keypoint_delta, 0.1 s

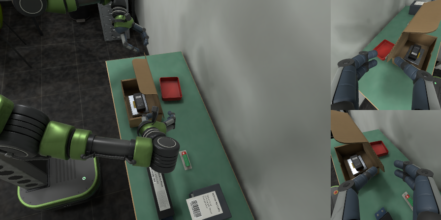R 59 670 375, 33 54 78, 95 -21 -25, 36, tips 0 -27 145, 12 25 147, -12 26 147. L -40 671 728, 68 54 -50, -68 20 -71, 36, tips 0 27 145, 12 -26 146, -12 -26 146. Base. Camera 876, 9 86 51, 99 -10 0

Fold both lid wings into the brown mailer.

R502511515502499498494503501t500501501i500500500m500500500 L508511487501501501500502501t500499500i500500500m500500500 B500500500
